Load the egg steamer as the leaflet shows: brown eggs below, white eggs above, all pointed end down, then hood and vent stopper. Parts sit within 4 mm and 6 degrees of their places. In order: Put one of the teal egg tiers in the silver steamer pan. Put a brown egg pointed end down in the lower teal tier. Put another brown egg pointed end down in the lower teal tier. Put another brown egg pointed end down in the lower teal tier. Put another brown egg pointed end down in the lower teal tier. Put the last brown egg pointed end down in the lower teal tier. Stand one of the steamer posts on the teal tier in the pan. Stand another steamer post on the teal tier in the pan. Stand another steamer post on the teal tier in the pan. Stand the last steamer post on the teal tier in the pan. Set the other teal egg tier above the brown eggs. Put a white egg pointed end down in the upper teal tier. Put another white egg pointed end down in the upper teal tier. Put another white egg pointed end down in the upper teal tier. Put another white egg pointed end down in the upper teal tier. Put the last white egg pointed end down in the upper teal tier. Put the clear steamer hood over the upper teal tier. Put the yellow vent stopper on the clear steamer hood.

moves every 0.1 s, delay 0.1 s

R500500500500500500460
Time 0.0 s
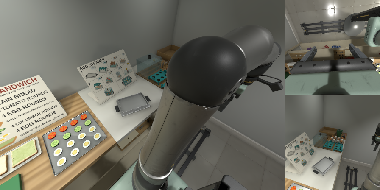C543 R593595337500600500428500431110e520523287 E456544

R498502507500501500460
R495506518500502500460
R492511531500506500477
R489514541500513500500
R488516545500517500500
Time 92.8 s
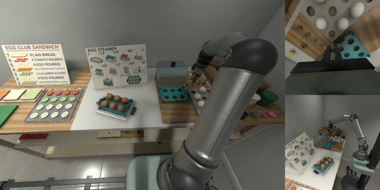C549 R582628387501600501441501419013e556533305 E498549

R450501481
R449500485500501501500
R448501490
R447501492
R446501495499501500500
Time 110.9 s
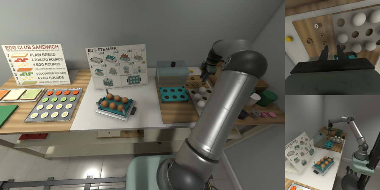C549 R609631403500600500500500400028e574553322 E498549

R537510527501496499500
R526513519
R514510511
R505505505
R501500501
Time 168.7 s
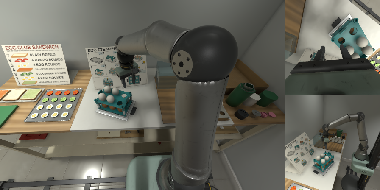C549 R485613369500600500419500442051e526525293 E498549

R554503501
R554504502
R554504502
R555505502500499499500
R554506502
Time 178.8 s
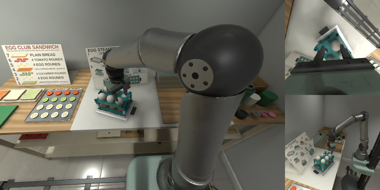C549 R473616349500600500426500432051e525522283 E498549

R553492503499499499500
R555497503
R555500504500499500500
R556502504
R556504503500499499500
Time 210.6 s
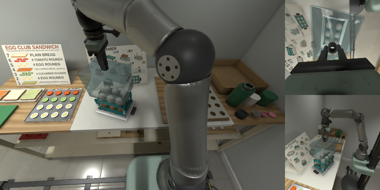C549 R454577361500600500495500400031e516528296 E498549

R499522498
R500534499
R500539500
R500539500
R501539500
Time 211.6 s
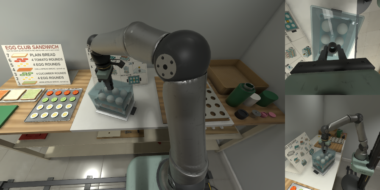C549 R453611360500600500495500400031e516529299 E498549

R500507500
hold
hold
hold
R501500500500500501519
hold
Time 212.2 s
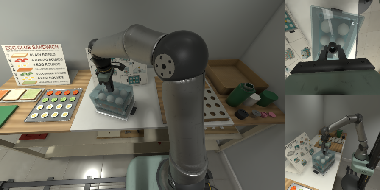C549 R453613360500600500495500400031e516529299 E498549

hold
hold
R500494500
R501484501
R509478506500501500500
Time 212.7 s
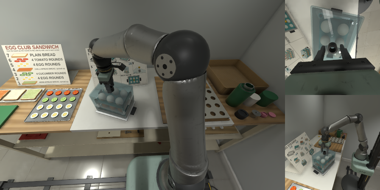C549 R453611360499600500495500400050e516529298 E498549

R523479514501503501500
R535485521502506502500
R543493526503510503500
R546500529504513503500
R547504529505514504500
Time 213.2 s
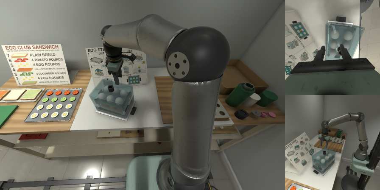C549 R470603371496600504483503402050e524526295 E498549

R546507529505514504500
R547508529505515504500
R546509529505515504500
R546509529505514504500
R546511529505514504494
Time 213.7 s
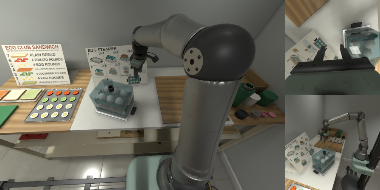C549 R496607387490598516455510411050e530526296 E498549

R547512529505514504500
R546511529505515504500
R546512529505515504500
R546513528505514504500
R547513528505514504500
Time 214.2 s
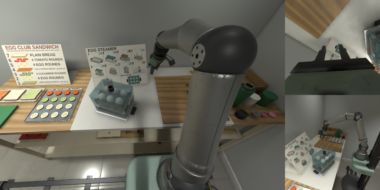C549 R522614403488596527432512428044e537529303 E498549

R546513529505514504500
R546513529505515504500
R546513529505515504500
R547513528506514504500
R547514528506514504500
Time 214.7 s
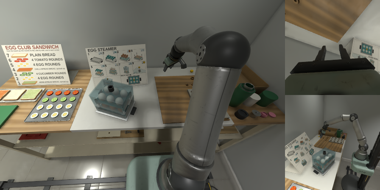C549 R548621419490592539414512451044e546536313 E498549

R546514528505515504500
R546514528505515504500
R547514528505514503500
R547514528505514504500
R546515528506515504500
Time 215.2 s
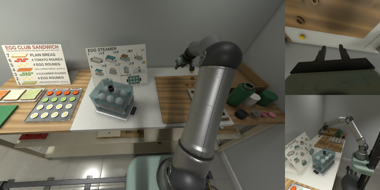C549 R574629435496587549403508477044e556548325 E498549

R547515528506515504500
R546515528505514504500
R546517527505513503500
R545518527504511503500
R538518523503507502500
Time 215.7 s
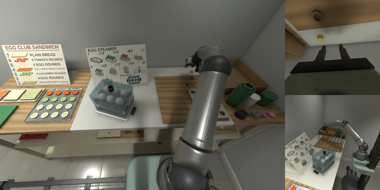C549 R600638450504582557400501504044e566568337 E498549

R528517516
R515511509501501500500
R506505504
hold
hold
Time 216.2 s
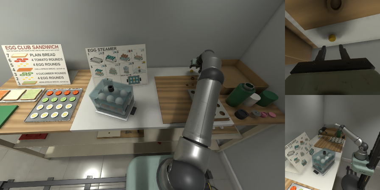C549 R611644456505581558400500509044e571579341 E498549

hold
hold
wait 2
R500505500
R499511499
R499517499
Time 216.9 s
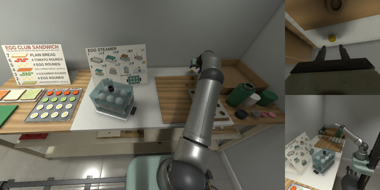C549 R611647456505581558400500509044e571579341 E498549

R500517500
R500514500
R500509500
hold
hold
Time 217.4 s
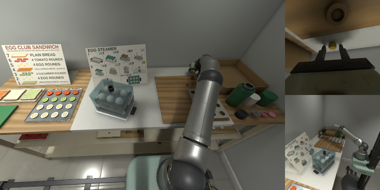C549 R611653456505581558400500509044e572582342 E498549

R500500500500500500474
hold
hold
hold
R499498500
R498490499
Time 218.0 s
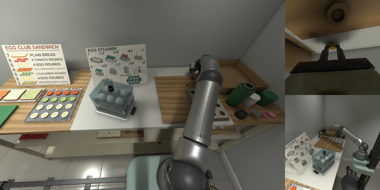C549 R611653456505581558400500509026e572581342 E498549

R495480497
R483474490
R470473482
R461475476
R457479474
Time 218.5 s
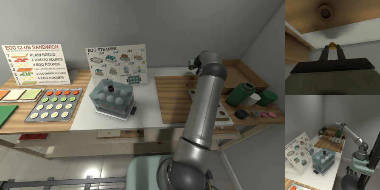C549 R601641450505581559400500509026e564562335 E498549

R456481473
R455482473500499500500
R455484473
R454485472
R454485472
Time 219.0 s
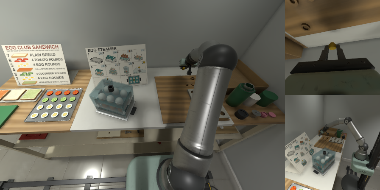C549 R576631435505580559400500508026e549542321 E498549

R455485472499499500500
R455486473
R454486473
R454486472
R454486472
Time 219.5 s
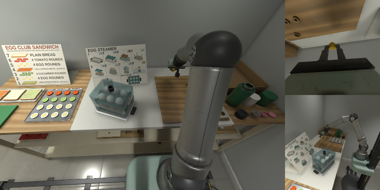C549 R550623419504581559400500507026e534530305 E498549

R454487472
R454488473499499500500
R454488473
R454487472
R453487472
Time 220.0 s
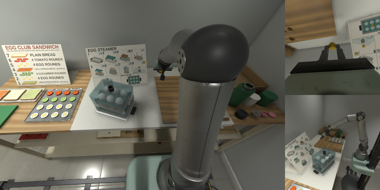C549 R525616404504581559400500507026e524524288 E498549

R453488472500499500500
R454489472
R454488472
R453488472
R453488472
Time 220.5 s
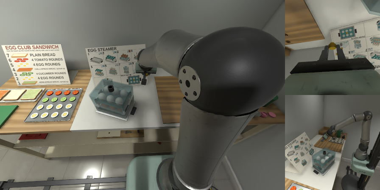C549 R499609388503581559400500506026e523521276 E498549

R454489472
R454489472500499500500
R453490472
R453491472
R453493472
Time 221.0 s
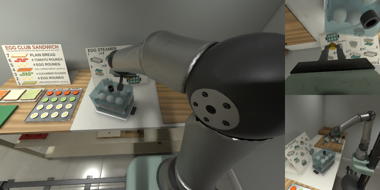C549 R473603372503581559400500505026e521521271 E498549

R455494473
R465498479
R477503486
R488503493
hold
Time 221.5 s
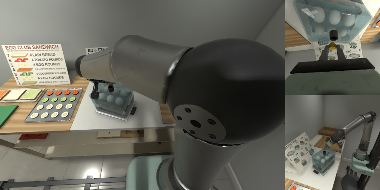C549 R454601361503581559400500505026e516522271 E498549

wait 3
R500500500
hold
hold
R500505500
R500509500
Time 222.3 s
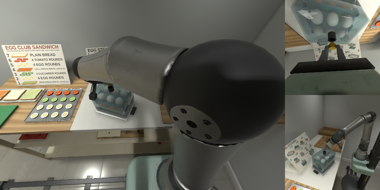C549 R453602361503581559400500505026e515522271 E498549

R500509501
R500508501
R501508500
R500508500
R500507501
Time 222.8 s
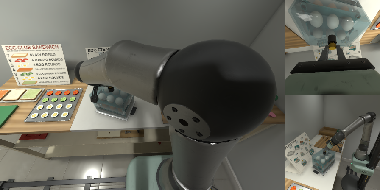C549 R453606361503581559400500505026e514522272 E498549

hold
hold
R501501501500500500518
hold
hold
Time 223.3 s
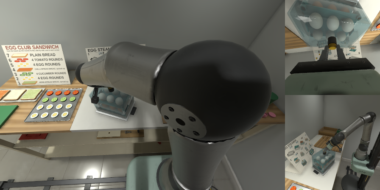C549 R454607361503581559400500505045e514522272 E498549

hold
R500494500
R500484499
R500472494500500500540
R500463486500500500540
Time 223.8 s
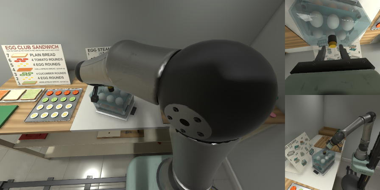C549 R454602361503581559400500505047e517521271 E498549

R501460477500500500540
R501464468500500500526
R501473468
R501482474
R501490485
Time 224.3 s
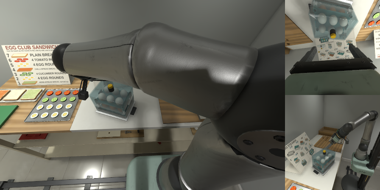C549 R454584346502581559400500504110e529519265 E498549

R500496494
hold
hold
hold
hold
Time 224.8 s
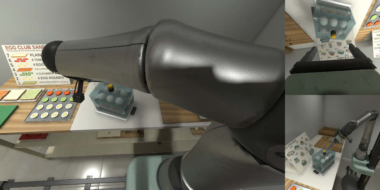C549 R454582344503581559400500505110e530519264 E498549

hold
hold
hold
hold
hold
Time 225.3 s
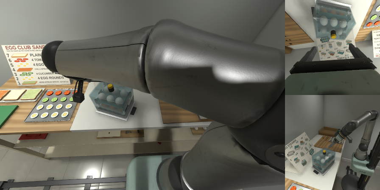C549 R454582344503581559400500505110e530519264 E498549

hold
hold
hold
hold
hold
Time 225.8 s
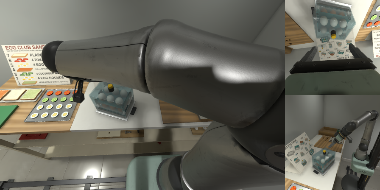C549 R454582344503581559400500505110e530519264 E498549

done
